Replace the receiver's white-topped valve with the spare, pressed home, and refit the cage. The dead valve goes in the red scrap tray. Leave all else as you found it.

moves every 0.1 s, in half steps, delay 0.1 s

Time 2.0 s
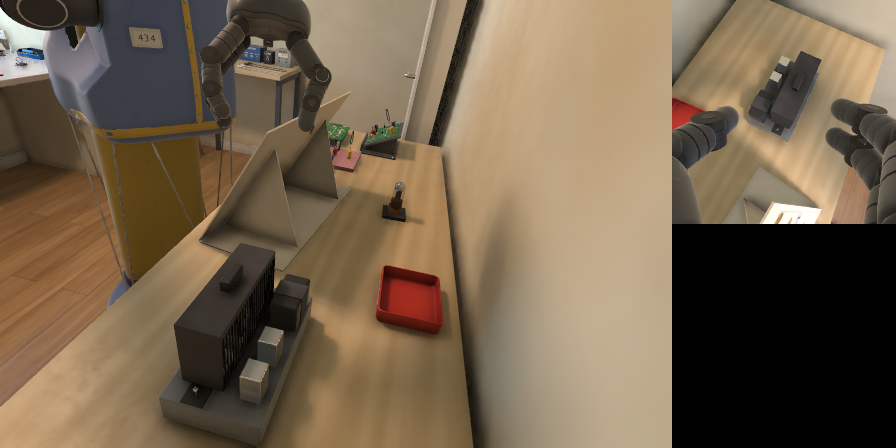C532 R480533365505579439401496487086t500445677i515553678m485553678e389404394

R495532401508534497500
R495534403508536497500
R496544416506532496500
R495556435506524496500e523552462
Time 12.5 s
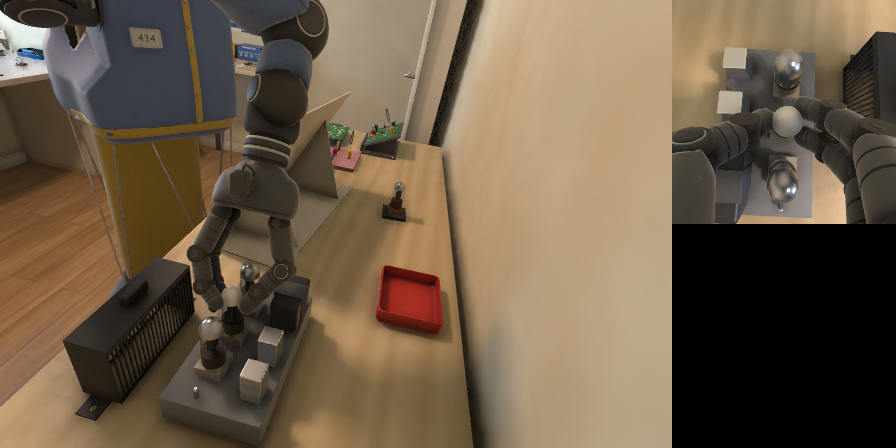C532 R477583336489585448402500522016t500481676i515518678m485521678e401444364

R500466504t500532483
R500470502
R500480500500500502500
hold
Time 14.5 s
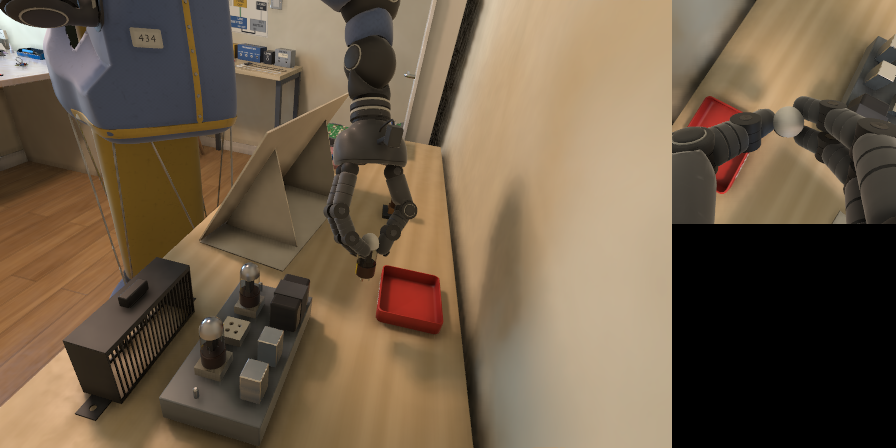C532 R524573360512585448403499475015t500482676i515518678m485521678e424443381

R577524542498476498500
R567522539498480498500
R550518530500484498500
R535518519500488498500
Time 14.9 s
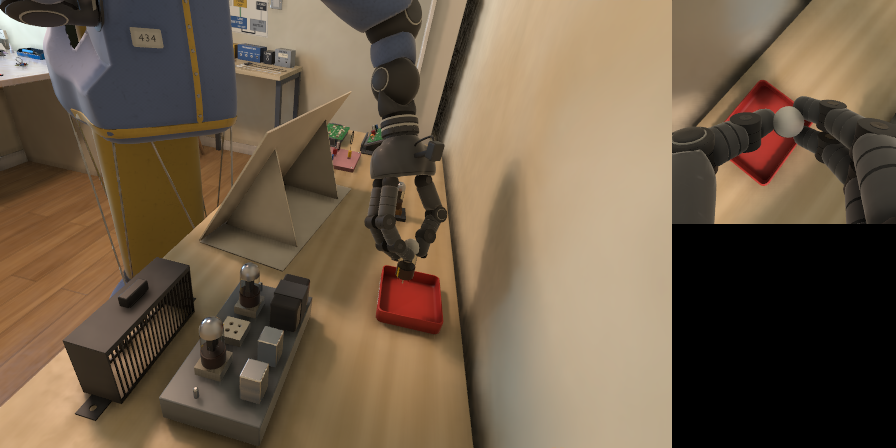C532 R542579368521585451409499459015t500482676i515518678m485521678e433451384

R519520509
R508522507
R502514504
Rt500531484i500474487m500473488
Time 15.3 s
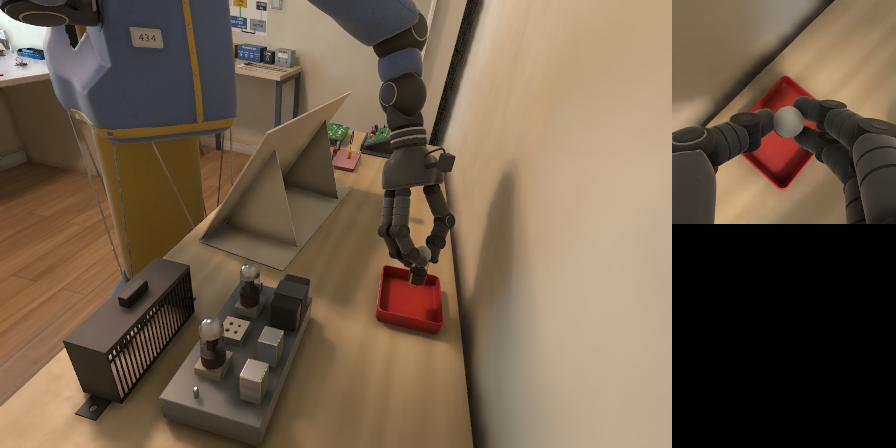C532 R547584370524585452411500454015t500482676i515518678m485521678e437455385

R500496504500498500500
hold
hold
R500512502
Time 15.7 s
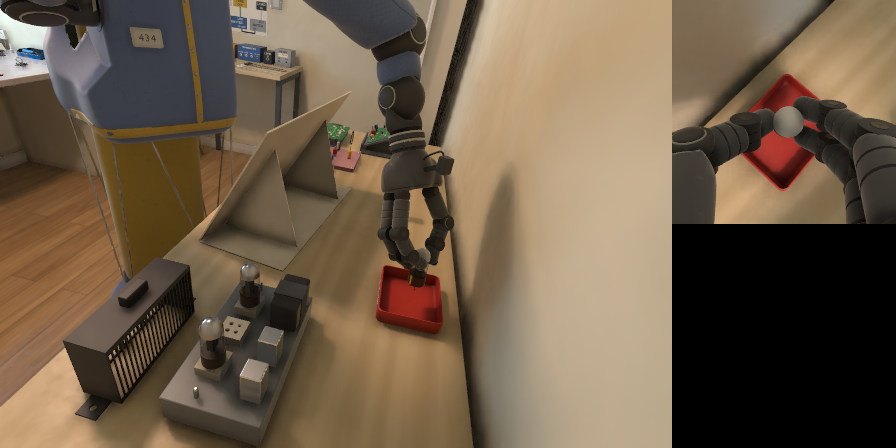C532 R547585371525585453411500454015t500482676i515518678m485521678e437455384

R500524502e507536486
R500532502e504552476
R500530502e505548480
R500526502
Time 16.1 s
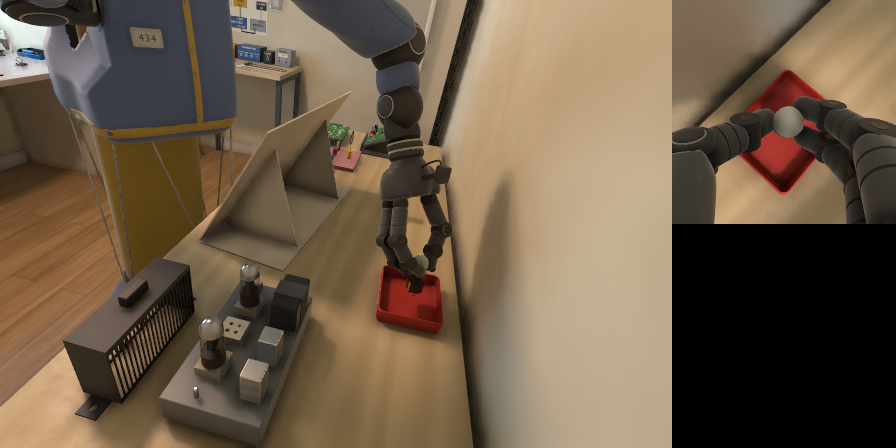C532 R547589371525585453411500454015t500482676i515518678m485521678e437461382

R500516504
R500508504
hold
hold
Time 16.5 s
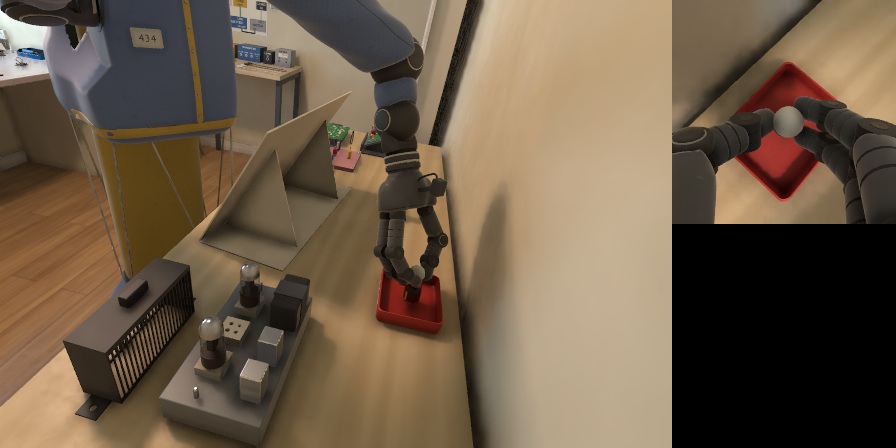C532 R547594371525585453411500454015t500482676i515518678m485521678e438465381

hold
Rt500516494i500486495m500486495
Rt500499500i500499500m500499500
Rt500499500i500501500m500501500
Rt500498500i500503500m500503500
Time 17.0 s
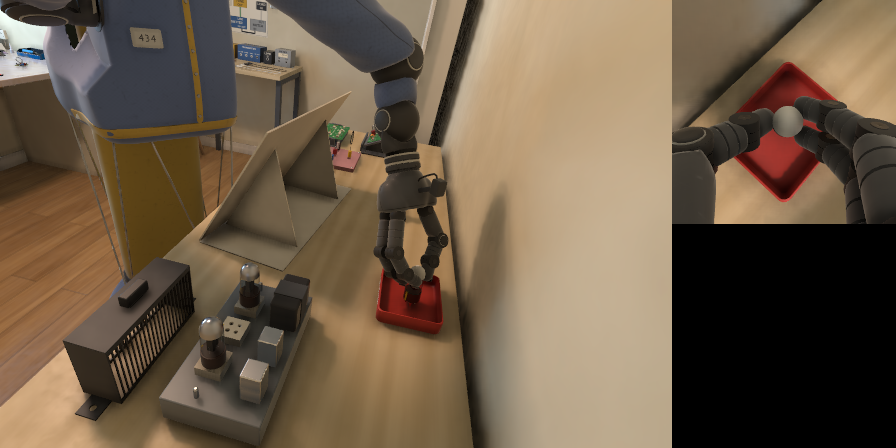C532 R547594371525585453411500454018t500479676i515518678m485521678e438465381

Rt500498500i500504500m500504500
Rt500492500i500509500m500508500
Rt500488500i500512500m500510500
Rt500491500i500509500m500506500
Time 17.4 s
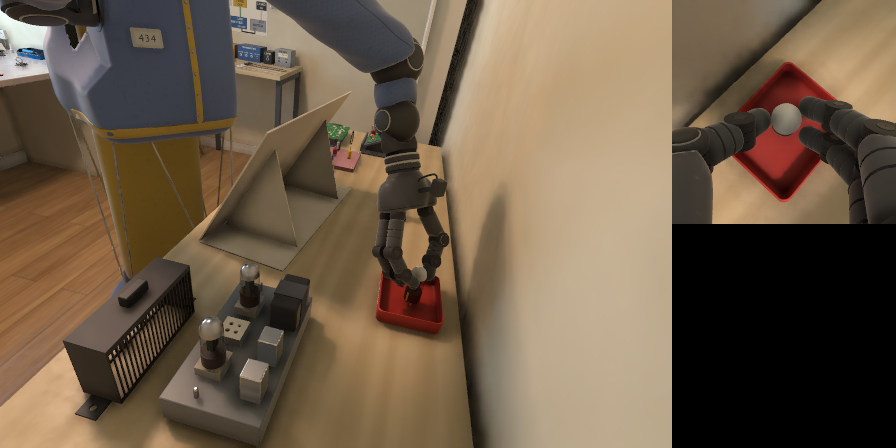C532 R547594371525585453411500454029t500474676i515525678m485527678e438465381

hold
hold
hold
hold
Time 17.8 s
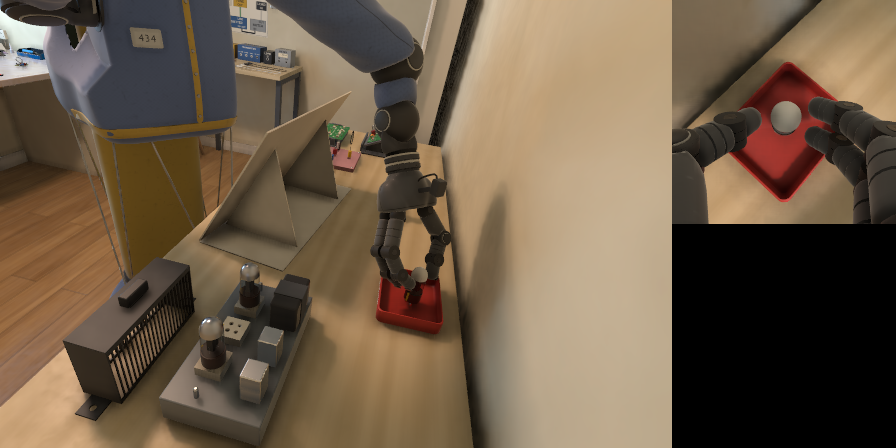C532 R547594371525585453411500454042t500467676i515532678m485532678e438465381

hold
hold
hold
hold
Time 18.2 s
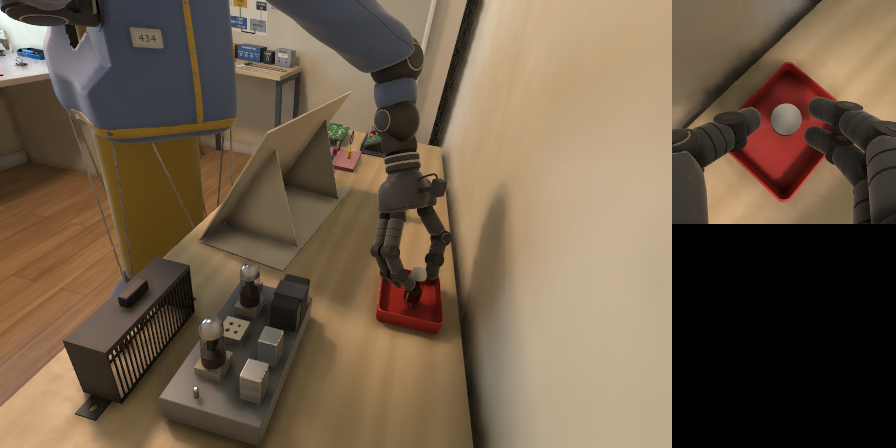C532 R547594371525585453411500454042t500467676i515532678m485532678e438465381

hold
hold
R500472502t500498500i500502500m500502500
R500446504500502500500t500489500i500510500m500510500
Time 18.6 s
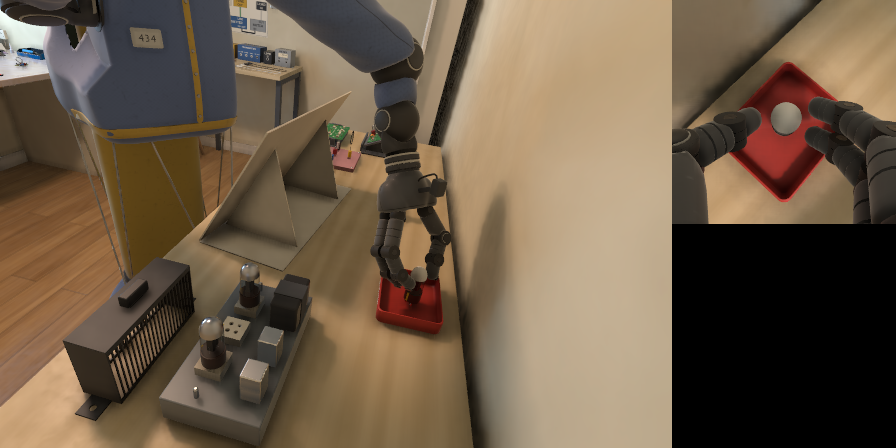C532 R547594371525585453411500454042t500467676i515532678m485532678e438465381

R501434516502508500500i500510500m500511500
R502440532506516500500m500508500
R506452557512534501500
R508468581516554501500i500502500e559496570
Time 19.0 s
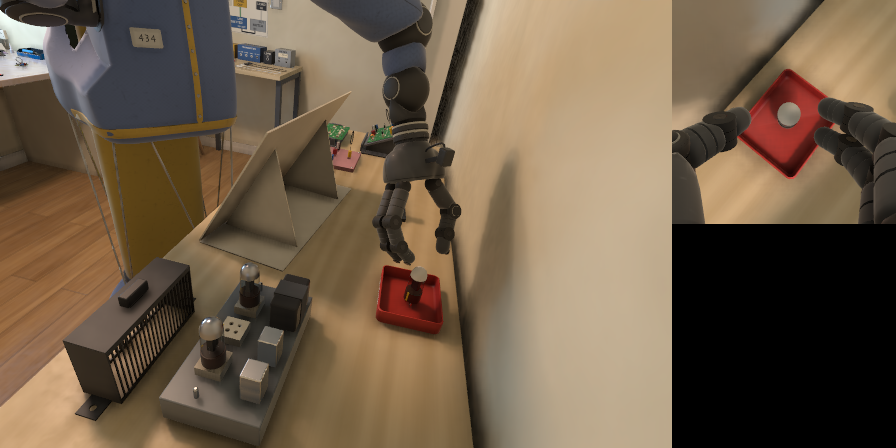C532 R547581375521586453408502462062t500457676i515541678m485542678e437458383

R509480597520562501500e575482602
R509480601520564501500e569484601
R509480603520564501500e560496590
R507488605520562501500e554508580
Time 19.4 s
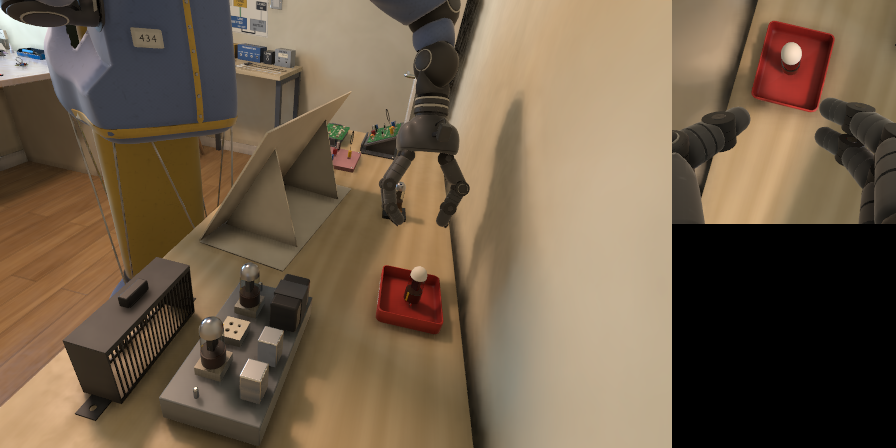C532 R549576395501592461400504506063t500457676i515542678m485542678e449454400

R507492603518560501500e545508573
R507494599518558497500e534502561
R505496593517560491500e518502531
R502500584515560487500e506514496
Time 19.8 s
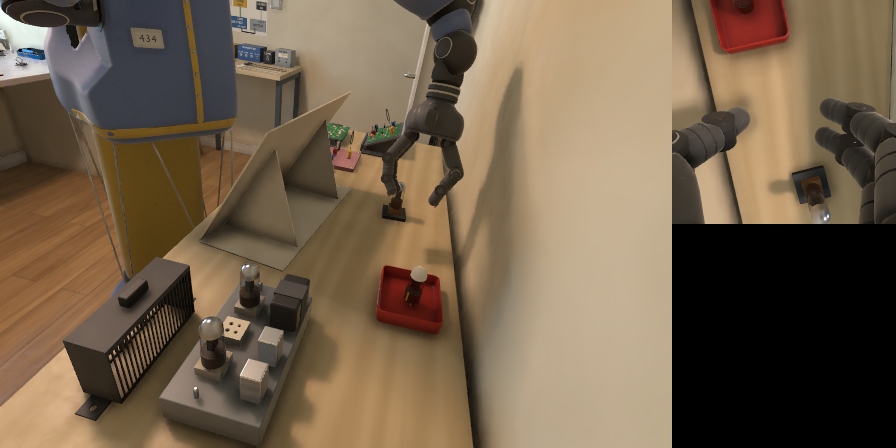C532 R550575416489596476413502549063t500456676i515542678m485542678e457454415

R500502580515562485500e497510484
R500504580515564485500e494518473
R500502582513560485500e493528463
R500504578513556485500e495538458
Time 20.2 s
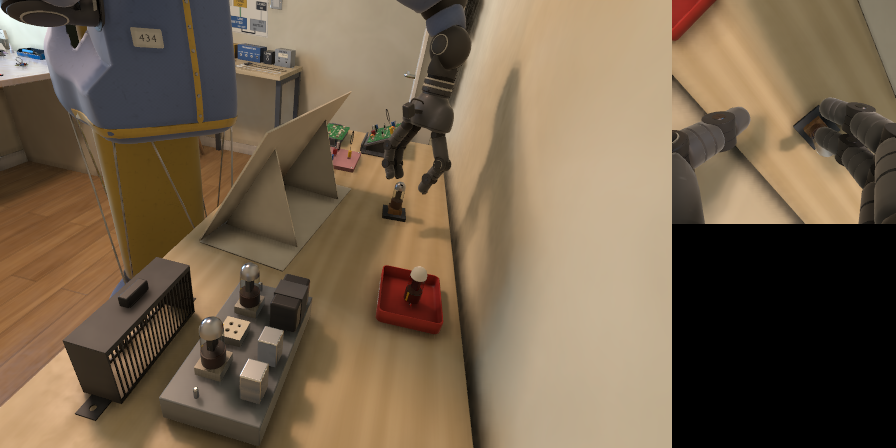C532 R551576434492599491445503583063t500456676i515542678m485542678e457455413

R501504566511548487500
R500504554509538491500
R499502540507526492500
R500500526504514496500
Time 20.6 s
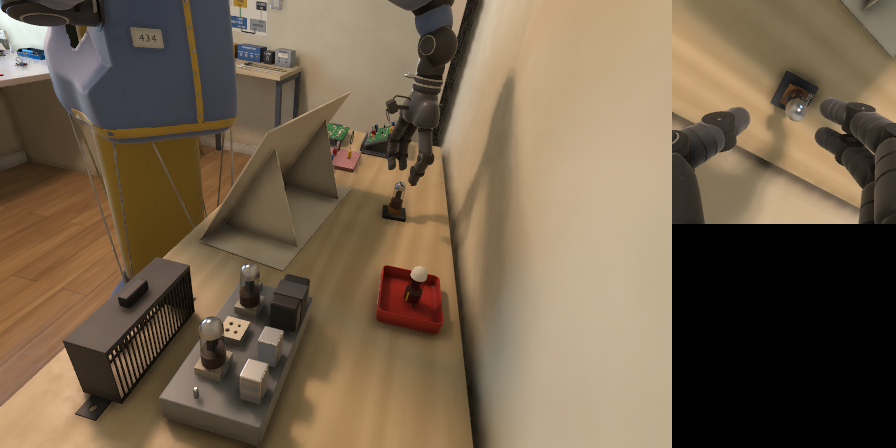C532 R551577448498600498475501597063t500456676i515543678m485542678e456461406

R499498512502506498500
hold
hold
hold
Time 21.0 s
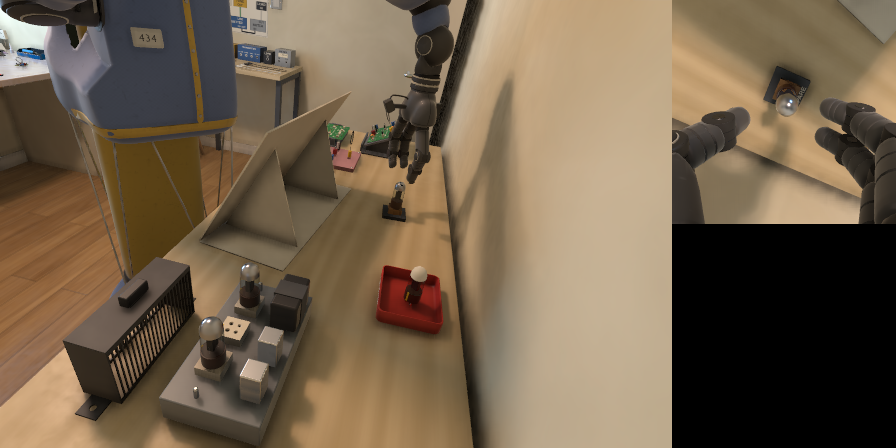C532 R552577450500600500479500598063t500456676i515542678m485542678e456462405

hold
hold
R498500502
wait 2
R498498500
hold
